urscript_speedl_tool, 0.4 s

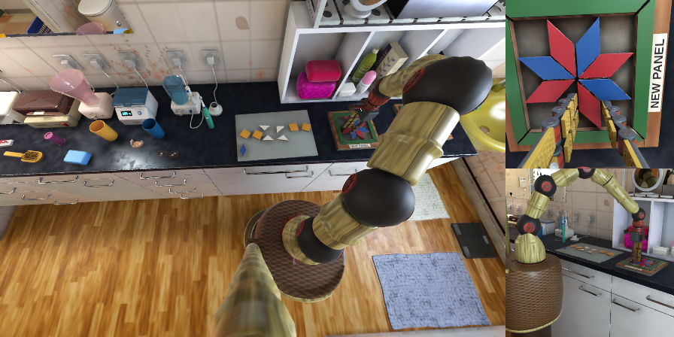R 518 773 527, 0 100 0, 7 0 -100, 35. Camera 812, 0 93 36, 100 0 0

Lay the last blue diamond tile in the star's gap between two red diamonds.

speedl(in_tool([-0.040, 0.005, -0.045, -0.01, -0.01, -0.13]), a=5)
rq_move(172)
